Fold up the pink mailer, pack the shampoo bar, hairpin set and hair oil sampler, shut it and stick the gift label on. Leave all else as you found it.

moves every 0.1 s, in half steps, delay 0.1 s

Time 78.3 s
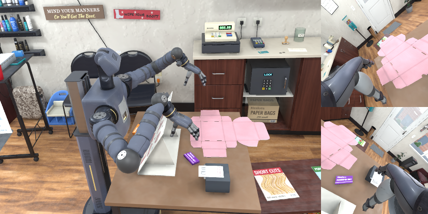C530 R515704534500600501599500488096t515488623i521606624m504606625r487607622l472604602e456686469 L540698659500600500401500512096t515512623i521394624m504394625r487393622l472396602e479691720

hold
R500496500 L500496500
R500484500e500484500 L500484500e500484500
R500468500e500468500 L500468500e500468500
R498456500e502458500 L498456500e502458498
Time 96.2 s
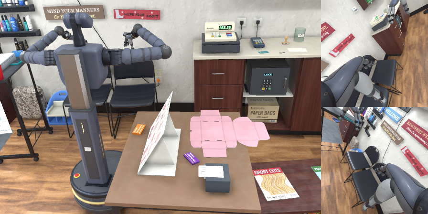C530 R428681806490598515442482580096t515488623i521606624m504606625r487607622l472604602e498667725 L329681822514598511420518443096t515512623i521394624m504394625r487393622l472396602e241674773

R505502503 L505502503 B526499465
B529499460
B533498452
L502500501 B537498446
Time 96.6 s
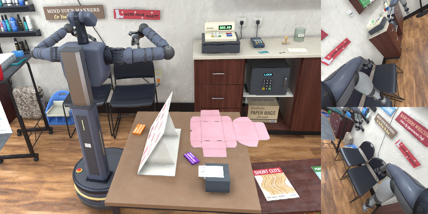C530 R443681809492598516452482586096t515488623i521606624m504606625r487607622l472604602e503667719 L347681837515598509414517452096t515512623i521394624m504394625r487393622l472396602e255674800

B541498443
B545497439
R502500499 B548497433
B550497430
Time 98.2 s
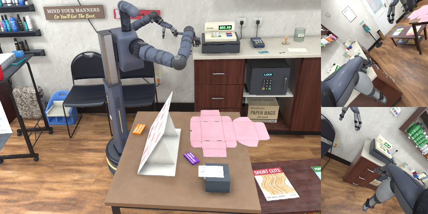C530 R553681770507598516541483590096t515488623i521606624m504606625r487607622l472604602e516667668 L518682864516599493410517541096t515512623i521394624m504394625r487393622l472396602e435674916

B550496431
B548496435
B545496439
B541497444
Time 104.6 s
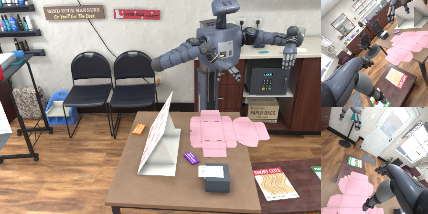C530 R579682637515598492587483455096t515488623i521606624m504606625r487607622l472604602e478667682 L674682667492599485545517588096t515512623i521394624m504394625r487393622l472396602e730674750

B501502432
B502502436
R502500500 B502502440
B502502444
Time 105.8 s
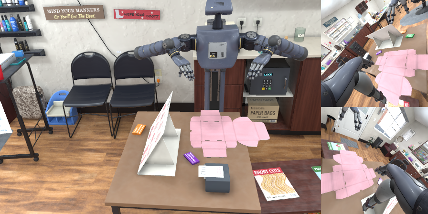C530 R525681654511598486560483422096t515488623i521606624m504606625r487607622l472604602e453667733 L625682642487599489578517560096t515512623i521394624m504394625r487393622l472396602e712674696

hold
R502500500
hold
hold
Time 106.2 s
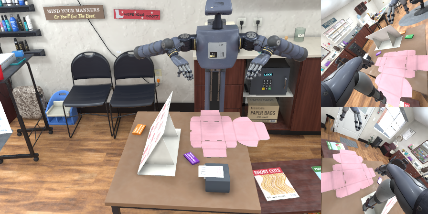C530 R525681654511598486560483422096t515488623i521606624m504606625r487607622l472604602e453667733 L624682641486598489578517560096t515512623i521394624m504394625r487393622l472396602e712674696

B500500500
Lt507496501i500497499m500499500
Lt537473501i501491496m500491499r500496499
Lt558443487i503475486m500478495r498487495l497496497
Lt550418467i505470479m500461483r496472485l494491493
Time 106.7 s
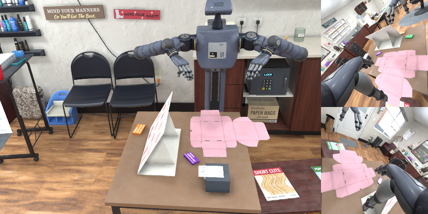C530 R525681654511598486560483422096t515488623i521606624m504606625r487607622l472604602e453667733 L624682641486598489578517560095t539498625i522389622m504388625r487391621l472396602e712674696

Lt510412453i505470475m500465479r496469480l490484486
Lt485439464i503484485r497479484l491484485
Lm500491491r498489489l493487487
Lt488490495i500497496l497495494
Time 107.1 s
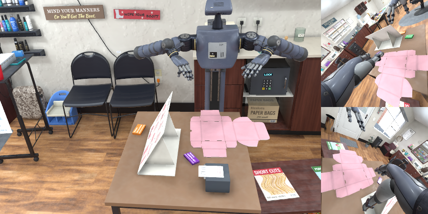C530 R525681654511598486560483422096t515488623i521606624m504606625r487607622l472604602e453667733 L624682641486598489578517560035t566404578i527358599m504349604r483358601l462381590e712674696

Lt493496499i500499498l499497496
Rt507504501i500503499m500501500
Rt537527501i501509496m500509499r500504499 Lt496498500i500500499l500500499
Rt558557487i503525486m500522495r499513495l497504497 Lt499498498
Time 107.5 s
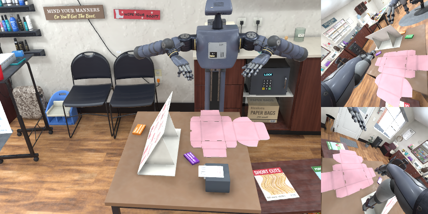C530 R525681654511598486560483422096t520490624i521607624m504607625r487607622l472604602e453667733 L624682641486598489578517560030t556397576i526359600m504347602r482355597l460377585e712674696

Rt550582467i505530479m500539483r496528485l494509493 Li500499499
Rt510588453i505530475m500535479r496531480l490516486 Lt500499499i500499499
Rt485561464i503516485l491516485 Lt501500500
Rt479531482m501509491r498511489l494511489 Lt499500500i500499498
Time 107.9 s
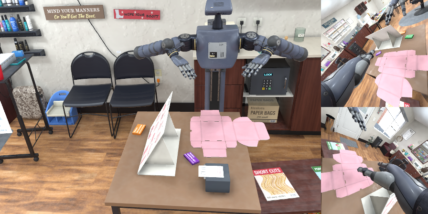C530 R525681654511598486560483422044t576584585i526639603m504648608r484638605l465614595e453667733 L624682641486598489578517560028t556396574i526360601m504347602r482355597l461378585e712674696

Rt487510495i500503496l497505494
Rt493504499i500501498l498503496
R505518477504506501500t495502500l499503496 L511520507503500496500i501495494
R515546444513518504500i500500499l499503497 L529550519509500489500i501495494
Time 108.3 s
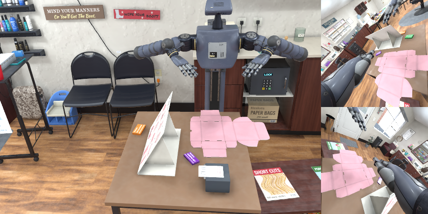C530 R525682653510599486560483422030t557602576i526641600m505653602r482645597l461621588e454667731 L624682641487599489578517560027t555396574i526361603m504347602r482355597l461378585e712674697

R522566421519524508500t499501499 L539572523512500484500
R523570412519524508500t500501498i500501499l500502498 L543576523514500482500
R521570415519526508500i500501499l500500499 L543574525514500482500
R520570417517526508500l500499501 L540574527514500482500
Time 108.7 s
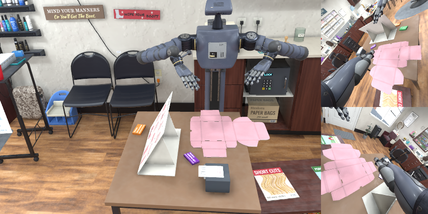C530 R529696637504600499546497411028t555604575i526640601m505653602r482645597l460624584e464672712 L633697647499600499579502561028t555396574i527359600m504347602r482355597l461378585e717674705

R520570417517526508500i500502498 L540574527514500482500
R520570417517526508500e567508425 L540574527514500482500
R519570415517526510500l500499500 L539576523514500484500
R519570415517526510500i500501498 L537578521512500484500
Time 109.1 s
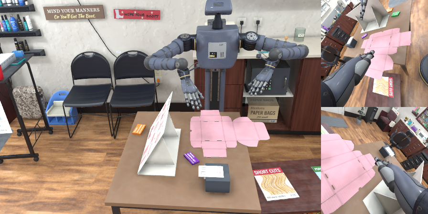C530 R533711619500599514527513405029t555604574i526642599m505653602r482645597l460621588e479675695 L643714653512599509578485560028t555396574i527359600m504347602r482355597l461378585e719674710

R518578423517522508500l500502497 L533580520510500487500
R516586433513520506500 L524584517507500491500
R510596454509514505500i500501499l499504495 L513586510505500493500
R505604475504508501500i500501499 L507588505
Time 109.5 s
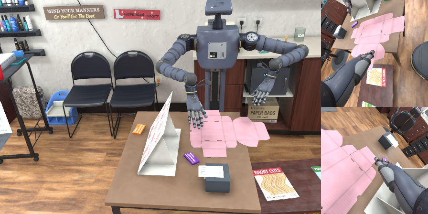C530 R537729604498596526511526404028t555604574i526640601m505653602r482645597l461620589e497680684 L650732657521596516576474559028t555396574i527359600m504347602r482355597l461378585e720677713

R500598488500504500500 L502580502
R499580496i501502498e516528502 L500564502
R500548500i501503496 L498540500i500500499
R500520502 L498516500
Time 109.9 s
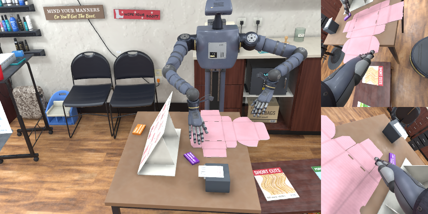C530 R537748601498596528508528404028t555604574i526642600m505653602r482645597l461620589e502686684 L650748658522596517576472558028t555396574i527359600m504347602r482355597l461378585e719681713

Ri500501499 Li500500499
Ri500500499 Li500496495
Ri500501499
Ri500501498
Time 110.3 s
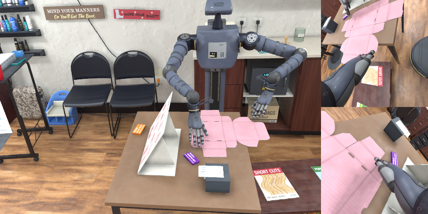C530 R537749601498596527508527404029t555604574i527642599m505653602r482645597l461620588e502687684 L650749658522596517576472559027t555396574i526361602m504347602r482355597l461378585e719682713

R500502500 L500502500
R498512500i500500499 L500512500
R498522500i500499500 L500522500
R500526500i500503496 L500520500
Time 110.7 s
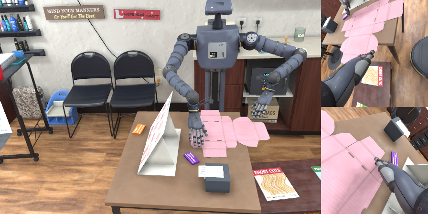C530 R537751601498596527508527404028t555604574i527641601m505653602r482645597l460621588e503688684 L650751658522596517576472559028t555396574i526360601m504347602r482355597l461378585e718683712

R502524502 L500514500
R500514502 L500508500
hold
Rm500499501
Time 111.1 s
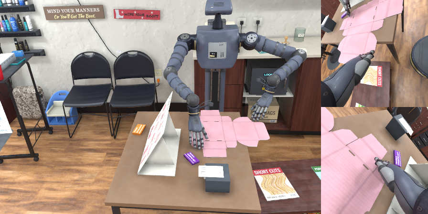C530 R537755602498596527508527404028t555604574i526641600m505654601r482645597l460621588e503689684 L650754658522596517576472559028t555396574i526360601m504347602r482355597l461378585e718683712

Ri500499500
hold
R500498502i501503497 L498500500
R502496504m499499502 L496504499
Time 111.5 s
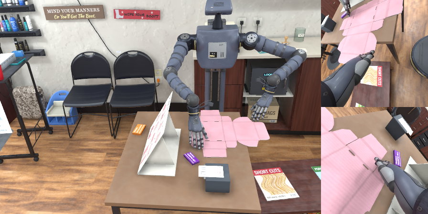C530 R537755601498597526508526404028t555604574i526639602m505654601r482645597l460621588e503689684 L650754658522596517576473559028t555396574i526360601m504347602r482355597l461378585e718683712

R507498507i501504495 L491508493
R510500513i500503496 L491510489
R507500521 L504506487
R498500533502498500500i500503496m501499501l500499501 L520502485
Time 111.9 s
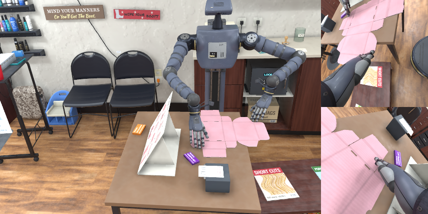C530 R539754604498596527508527404029t555604574i527642599m503654602r482645597l460621588e501690685 L649756656522596517576472559028t555396574i526359601m504347602r482355597l461378585e717685711

R487502542502492500500l500502497 L532500482
R483502553500484500500m501499500 L536500479
R480502567502482500500m501498501 L543500470
R480502581502480500500m501500499 L546500464e501488496
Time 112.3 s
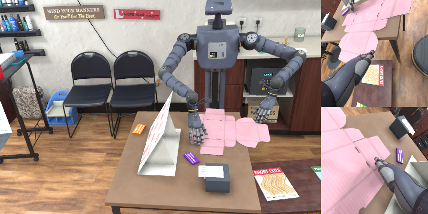C530 R536754614496597526516526405028t555604574i527642599m504652603r482645597l461620589e489691693 L656756652522596517576473559028t555396574i526359601m504347602r482355597l461378585e718683712

R479502589502480500500 L540500463i501497496
R479502591504480499500m502501497e436492553 L529498460i501496495
R479502589504480499500m502501497e442488552 L517500458i501496494
R477502590504480499500m503502496 L509500457i501496494
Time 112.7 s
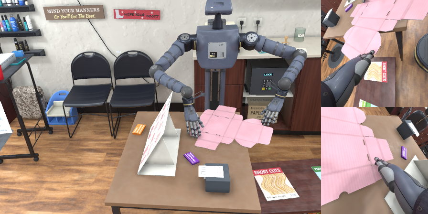C530 R531754633492597525529526408028t555604574i527642599m503652604r482645597l461621588e474690705 L664756643521596517576473559028t555396574i526359601m504347602r482355597l461378585e717684709

R475502588504480499500m503503495 L498500456i501496494
R475502588504480499500i500502498m503503494 L488500455i501497494m501499499
R473502586502480500500i500503496m502504493 L476500457i501497494
R473502584502480500500i500502497m502504492 L466500456i501498494
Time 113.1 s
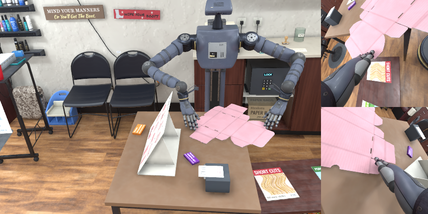C530 R526754652488596524542527413029t555604574i527643598m505653602r482645597l461621588e463688719 L663756633521596517576473559029t555396574i526357598m504347602r482355597l461378585e712688702

R474500582502480500500i500501498m501505491 L456500457i501498494
R476500578502482502500i500499501m501504491 L450500458i500499497
R475500576502482502500i500499501m499500500 L442500459i500500501
R479500575502480500500m499498504 L439500462i500499501
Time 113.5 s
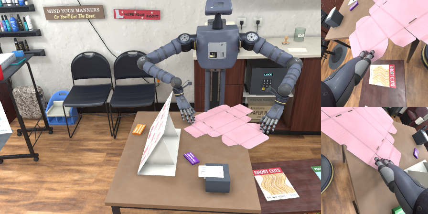C530 R520755670484596522554527420032t555604574i527644596m506659593r482645597l461621588e456683733 L653756624521596517576472559030t555396574i527355593m505347602r482355597l461378585e702693692

R483500575502480500500m499497506 L433498464i500502504
R487500572502482500500m499497504 L427498469
R491500568502482500500m500496505 L422496472i500502502
R492500566500482500500m500496505 L418492474e444502459
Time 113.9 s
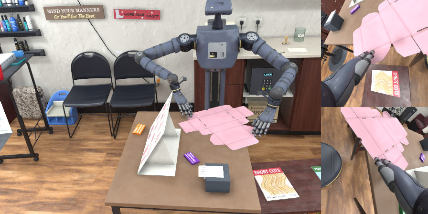C530 R516754686481596520565527430030t555604574i527643597m504656598r482645597l461621588e452677745 L637756616522596517576472559030t555396574i527356596m505346602r482355597l461378585e691696683

R496502563500482500500m500495506l500499501 L415494479
R499502559502482500500m500498504l499502497 L415496483
R500504546502480500500m501497504 L426500489
R498502533502482502500 L445498493
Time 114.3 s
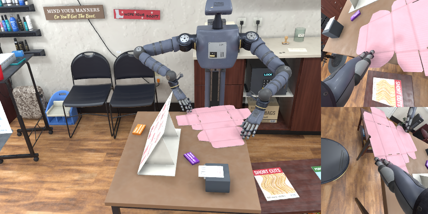C530 R516754699479596516575526439030t555604574i527643597m503655600r482645597l461620589e451672754 L619754611522596517576472559030t555396574i527357597m504346601r482355597l461378585e678697675

R497488521502490502500m502498502 L475486491m500501501
R494472513m502497503 L499472490
R496456502m501499501 L505456495
R500446500m500501499 L504446499
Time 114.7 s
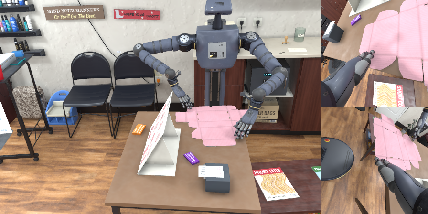C530 R515750703478596515579527444028t555604574i527643597m505652604r482645597l460621588e450669758 L614750610522596517576472559029t555396574i527357597m504347602r482355597l461378585e676695673

R500444500 L502442500
R500448500 L500450500
R500470500 L500470500
hold
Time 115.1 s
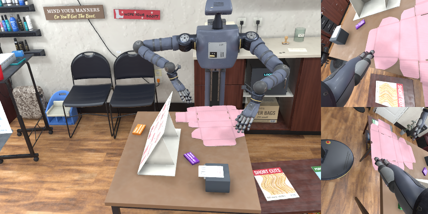C530 R515739703478596515579527444029t555604574i527643597m505653602r482645597l460621588e450665760 L614739610522596517576473559029t555396574i527357597m504347602r482355597l461378585e677691672

L500500500
hold
R499502490500502500500
R493508459500510500500
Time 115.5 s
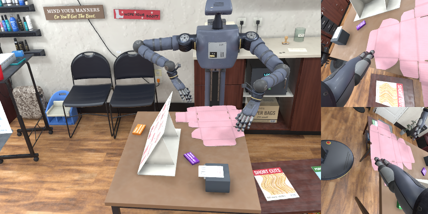C530 R515739703478596516579527444029t555604574i527643597m505653602r482645597l460621588e450666760 L614739610522596517576472559029t555396574i527357597m504347602r482355597l461378585e677691672

R489514427500516500500
R489516411500518500500l500499501
R488516409500520500500l500502497e508530436
R489516413500520500500e510524438
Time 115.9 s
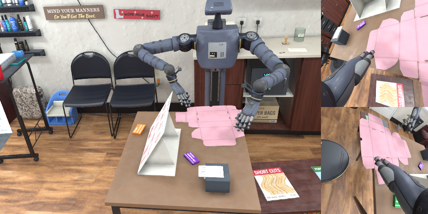C530 R512742687480596519571527435029t555604574i527643597m505653602r482645597l461620589e451673747 L614739610522596517576472559029t555396574i527357597m504347602r482355597l461378585e677691672

R487518415498518500500e514522440
R488528419498518500500
R491538429498516500500
R494546456500510500500
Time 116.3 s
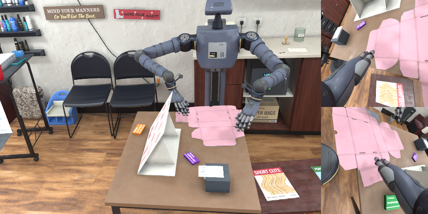C530 R510747668483596522561527426029t555604574i527643597m505653602r482645597l461621588e455678735 L614739610522596517576473559029t555396574i527357597m504347602r482355597l461378585e677691672

R500544484
R508526503
R518508514
R526502517
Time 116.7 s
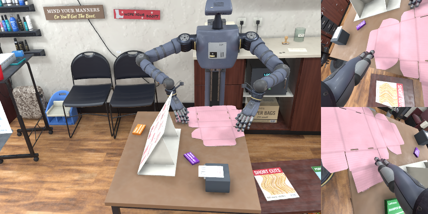C530 R511754665484596522559527424029t555604574i527643597m504654601r482645597l461621588e456681733 L614739610522596517576472559029t555396574i527357597m504347602r482355597l461378585e677691672

R530500516
R530500516
R528500515
R517500510
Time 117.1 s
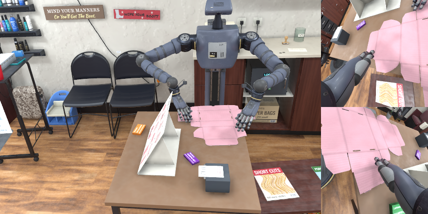C530 R517754669484596522559527424029t555604574i527643597m504654601r482645597l461621588e456683732 L614739610522596517576472559029t555396574i527357597m504347602r482355597l461378585e677691672

R504500503m501499501
R493492495
R491478493
R501452504
